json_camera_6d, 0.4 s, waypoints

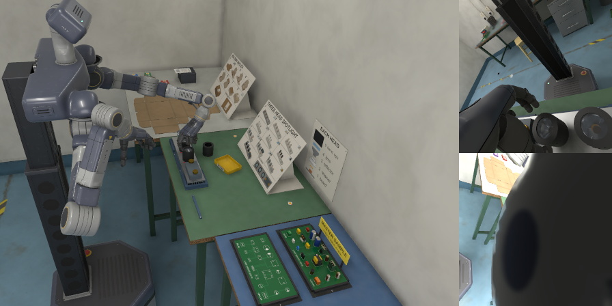R -327 4 1244, -6 81 58, 42 -50 76, 96, tips 15 -12 123, 21 106 124, 4 106 125, -13 107 122, -28 104 102. L -200 -40 1750, -6 82 57, 73 -36 59, 64, tips 15 -7 124, 23 -86 125, 6 -86 125, -10 -41 66, -22 -39 60. Base. Camera 1106, 7 -82 -57
{"right": {"position": [-0.327, 0.004, 1.244], "rotation": [-0.907, -0.290, 0.307, 0.417, -0.505, 0.756], "gripper": 0.096, "thumb": [0.015, -0.012, 0.123], "index": [0.021, 0.106, 0.124], "middle": [0.004, 0.106, 0.125], "ring": [-0.013, 0.107, 0.122], "little": [-0.028, 0.104, 0.102]}, "left": {"position": [-0.200, -0.040, 1.750], "rotation": [-0.683, -0.454, 0.572, 0.727, -0.355, 0.587], "gripper": 0.064, "thumb": [0.015, -0.007, 0.124], "index": [0.023, -0.086, 0.125], "middle": [0.006, -0.086, 0.125], "ring": [-0.010, -0.041, 0.066], "little": [-0.022, -0.039, 0.060]}, "base": [0.000, 0.000, 0.000]}

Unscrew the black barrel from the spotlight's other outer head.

{"right": {"position": [-0.327, 0.004, 1.244], "rotation": [-0.907, -0.290, 0.307, 0.417, -0.504, 0.756], "gripper": 0.096, "thumb": [0.015, -0.012, 0.123], "index": [0.021, 0.106, 0.124], "middle": [0.004, 0.106, 0.125], "ring": [-0.013, 0.107, 0.122], "little": [-0.028, 0.104, 0.102]}, "left": {"position": [-0.203, -0.012, 1.769], "rotation": [-0.683, -0.462, 0.566, 0.727, -0.354, 0.588], "gripper": 0.065, "thumb": [0.015, -0.007, 0.124], "index": [0.023, -0.086, 0.125], "middle": [0.006, -0.086, 0.125], "ring": [-0.010, -0.040, 0.066], "little": [-0.021, -0.039, 0.059]}, "base": [0.000, 0.000, 0.000]}
